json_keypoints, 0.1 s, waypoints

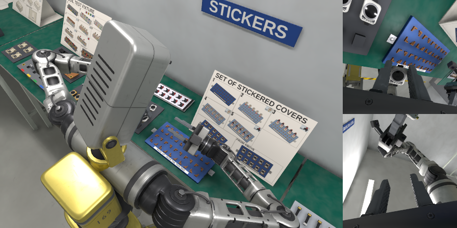R 316 2 191, -19 94 28, -82 1 -58, 38. L 327 171 108, 0 -54 -84, 34 -79 51, 29. Base. Camera -105 -349 899, 49 42 -76, 65 -76 0
{"right": {"points": [339.0, -110.9, 157.7, 339.7, 1.7, 208.2, 292.3, 2.1, 174.8]}, "left": {"points": [326.7, 236.6, 209.2, 335.4, 152.1, 121.0, 318.8, 190.7, 95.9]}, "base": [0.0, 0.0, 0.000]}

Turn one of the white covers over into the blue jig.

{"right": {"points": [338.8, -111.6, 158.3, 339.5, 1.3, 208.1, 292.1, 1.5, 174.7]}, "left": {"points": [327.1, 226.0, 216.4, 338.2, 122.8, 151.9, 315.2, 149.9, 121.5]}, "base": [0.2, -0.4, 0.000]}
